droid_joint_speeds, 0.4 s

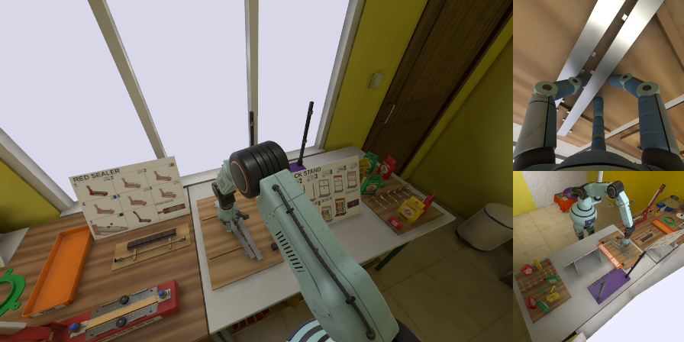R joints -12 56 85 -2 36 -90, 553 123 810, 0 0 -100, -24 97 0, 37, tips 0 -27 146, 23 14 147, -23 13 146. Torso joints 318. Base. Camera 47 180 1578, 70 -26 -66, -35 -94 0

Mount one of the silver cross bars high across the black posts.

[0.00, 0.02, 0.00, 0.00, -0.02, 0.00, 0.73, 0.000, 0.000, 0.000, 0.000, 0.000, 0.000, 0.000, 0.000, 0.000, 0.000, 0.000, 0.000, 0.000]
